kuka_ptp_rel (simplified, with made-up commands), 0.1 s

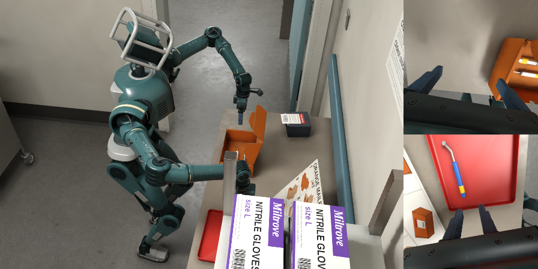R joints 100 55 -111 83 -83 78 -68, 516 -365 123, 1 0 -100, -100 -6 -1, 32. L joints 103 51 -117 106 -83 67 -128, 446 226 97, 0 -10 -99, 2 -99 10, 110. Torso joints 366. Base. Camera 606 -1357 1410, -17 72 -67, 98 20 -3

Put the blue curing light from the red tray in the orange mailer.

R: PTP_REL {A1 -1.24, A2 -0.57, A3 0.89, A4 -4.93, A5 0.46, A6 0.67, A7 -4.27}
L: PTP_REL {A1 0.01, A2 -0.02, A3 0.00, A4 0.03, A5 -0.02, A6 0.00, A7 0.05}
